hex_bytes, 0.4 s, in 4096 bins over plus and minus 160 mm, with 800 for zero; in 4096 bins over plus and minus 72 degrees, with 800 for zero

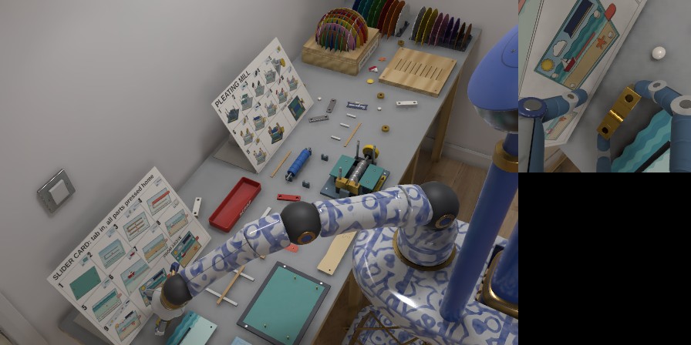R -382 1247 660, -40 88 27, 74 48 -48, 72, tips 0 -32 146, 43 23 147, -45 24 147. Base. Camera 1290, -7 73 68, 100 9 0

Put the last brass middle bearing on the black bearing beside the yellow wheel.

80481F7F4800800800AAE8008417EB79C7C87E28627C97E6800800800
